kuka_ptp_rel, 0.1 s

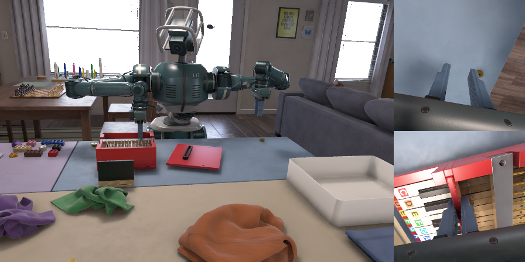R joints 87 62 -84 133 -89 94 -20, 330 -219 81, 0 0 -100, 100 1 0, 7. L joints 114 83 -92 129 -73 105 -41, 310 332 180, 1 0 -100, -100 -1 -1, 30. Torso joints 263. Base. Camera 1605 -228 507, -93 19 -30, 19 98 4

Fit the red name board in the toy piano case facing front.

R: PTP_REL {A1 -0.16, A2 0.01, A3 -0.10, A4 -0.03, A5 -0.21, A6 -0.13, A7 -0.05}
R: GRIP(0.3)
